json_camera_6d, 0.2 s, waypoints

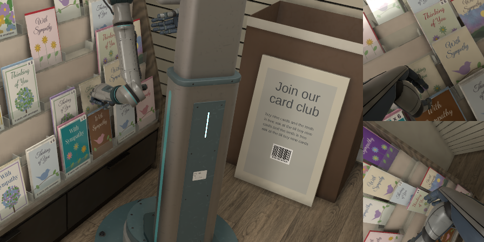R -87 -367 1796, -95 19 -26, -26 1 97, 93, tips 15 -10 122, 21 103 119, 4 105 123, -13 105 119, -28 101 98. L -294 -65 1832, -32 54 78, 73 66 -16, 21, tips 15 -30 122, 24 -65 123, 6 -65 123, -9 -32 78, -19 -32 70. Camera 1307, 10 -88 -46
{"right": {"position": [-0.087, -0.367, 1.796], "rotation": [-0.182, -0.982, -0.044, -0.262, 0.006, 0.965], "gripper": 0.093, "thumb": [0.015, -0.010, 0.122], "index": [0.021, 0.103, 0.119], "middle": [0.004, 0.105, 0.123], "ring": [-0.013, 0.105, 0.119], "little": [-0.028, 0.101, 0.098]}, "left": {"position": [-0.294, -0.065, 1.832], "rotation": [0.599, -0.519, 0.610, 0.734, 0.661, -0.158], "gripper": 0.021, "thumb": [0.015, -0.030, 0.122], "index": [0.024, -0.065, 0.123], "middle": [0.006, -0.065, 0.123], "ring": [-0.009, -0.032, 0.078], "little": [-0.019, -0.032, 0.070]}}

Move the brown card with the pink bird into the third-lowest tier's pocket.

{"right": {"position": [-0.087, -0.367, 1.796], "rotation": [-0.182, -0.982, -0.043, -0.262, 0.006, 0.965], "gripper": 0.093, "thumb": [0.015, -0.010, 0.122], "index": [0.021, 0.103, 0.119], "middle": [0.004, 0.105, 0.123], "ring": [-0.013, 0.105, 0.119], "little": [-0.028, 0.101, 0.098]}, "left": {"position": [-0.296, -0.063, 1.835], "rotation": [0.598, -0.520, 0.610, 0.734, 0.661, -0.157], "gripper": 0.021, "thumb": [0.015, -0.030, 0.122], "index": [0.024, -0.066, 0.123], "middle": [0.006, -0.066, 0.123], "ring": [-0.009, -0.031, 0.078], "little": [-0.018, -0.032, 0.071]}}
